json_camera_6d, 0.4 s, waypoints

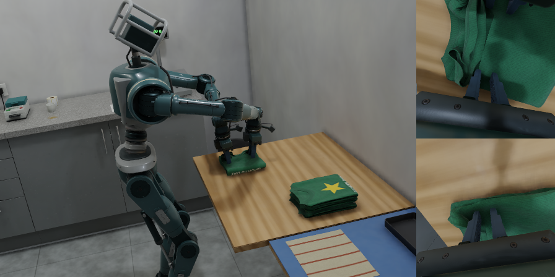R 204 73 2163, -1 89 45, 22 44 -87, 19. L 91 97 2141, 19 85 49, 23 45 -86, 19. Base. Camera 970, -11 -91 -39
{"right": {"position": [0.204, 0.073, 2.163], "rotation": [0.975, -0.091, 0.201, 0.220, 0.442, -0.870], "gripper": 0.019}, "left": {"position": [0.091, 0.097, 2.141], "rotation": [0.955, -0.274, 0.115, 0.232, 0.447, -0.864], "gripper": 0.019}, "base": [0.000, 0.000, 0.000]}

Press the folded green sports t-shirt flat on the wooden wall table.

{"right": {"position": [0.202, 0.070, 2.170], "rotation": [0.975, -0.089, 0.201, 0.220, 0.442, -0.869], "gripper": 0.032}, "left": {"position": [0.089, 0.094, 2.147], "rotation": [0.955, -0.273, 0.115, 0.233, 0.448, -0.863], "gripper": 0.032}, "base": [0.000, 0.000, 0.000]}
